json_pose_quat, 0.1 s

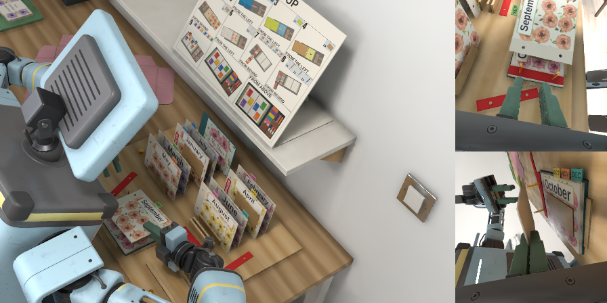R 334 -95 88, -18 96 -20, 0 -20 -98, 1. L 343 118 90, 1 -73 -68, -100 -1 -1, 24. Base. Camera -156 -919 1380, 45 53 -72, 82 -56 10
{"right": {"position": [0.334, -0.095, 0.088], "rotation": [0.628, -0.773, -0.057, 0.070], "gripper": 0.001}, "left": {"position": [0.343, 0.118, 0.090], "rotation": [0.278, 0.650, -0.647, 0.284], "gripper": 0.024}, "base": [0.000, 0.000, 0.000]}

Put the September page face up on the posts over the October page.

{"right": {"rotation": [0.629, -0.772, -0.058, 0.070], "gripper": 0.000}, "left": {"position": [0.342, 0.118, 0.090], "rotation": [0.278, 0.650, -0.648, 0.285]}}
